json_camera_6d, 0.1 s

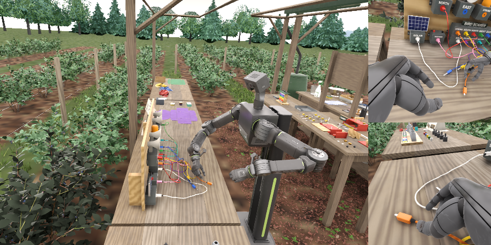R 128 360 1604, 55 83 -2, -47 29 -83, 12, tips 13 22 104, 12 57 105, 5 36 62, -9 33 55, -18 33 50. L 278 288 1317, -3 35 94, 98 -17 10, 11, tips 13 -22 104, 13 -56 105, 5 -36 62, -8 -33 55, -18 -33 50. Base. Camera 1739, 5 -93 -35
{"right": {"position": [0.128, 0.360, 1.604], "rotation": [0.688, -0.470, -0.553, -0.472, 0.290, -0.833], "gripper": 0.012, "thumb": [0.013, 0.022, 0.104], "index": [0.012, 0.057, 0.105], "middle": [0.005, 0.036, 0.062], "ring": [-0.009, 0.033, 0.055], "little": [-0.018, 0.033, 0.050]}, "left": {"position": [0.278, 0.288, 1.317], "rotation": [-0.196, -0.920, 0.340, 0.980, -0.173, 0.095], "gripper": 0.011, "thumb": [0.013, -0.022, 0.104], "index": [0.013, -0.056, 0.105], "middle": [0.005, -0.036, 0.062], "ring": [-0.008, -0.033, 0.055], "little": [-0.018, -0.033, 0.050]}, "base": [0.000, 0.000, 0.000]}

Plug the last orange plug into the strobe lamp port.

{"right": {"position": [0.132, 0.361, 1.602], "rotation": [0.688, -0.469, -0.554, -0.472, 0.291, -0.832], "gripper": 0.011, "thumb": [0.013, 0.022, 0.104], "index": [0.012, 0.056, 0.104], "middle": [0.005, 0.036, 0.062], "ring": [-0.009, 0.033, 0.055], "little": [-0.018, 0.033, 0.050]}, "left": {"position": [0.278, 0.288, 1.317], "rotation": [-0.194, -0.920, 0.340, 0.980, -0.172, 0.096], "gripper": 0.012, "thumb": [0.013, -0.022, 0.104], "index": [0.013, -0.057, 0.105], "middle": [0.005, -0.036, 0.062], "ring": [-0.008, -0.033, 0.056], "little": [-0.017, -0.033, 0.050]}, "base": [0.000, 0.000, 0.000]}
